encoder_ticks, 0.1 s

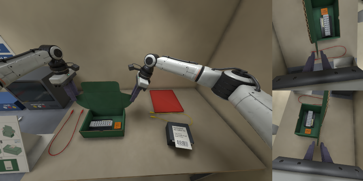R joints 87 27 -84 72 101 -75 -38, 571 -68 176, 4 39 -92, 99 -15 -2, 25. L joints 94 25 -91 46 92 -94 -78, 621 272 196, -2 1 -100, -99 14 2, 25. Torso joints 391. Base. Camera 155 -16 572, 77 -14 -62, -18 -98 0
3033,2359,1088,2872,3194,1193,1614,25,3119,2337,1017,2568,3094,974,1162,25,391,0,0,2048

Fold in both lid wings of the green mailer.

3033,2359,1088,2871,3194,1193,1614,20,3119,2337,1017,2568,3094,974,1161,20,391,0,0,2048
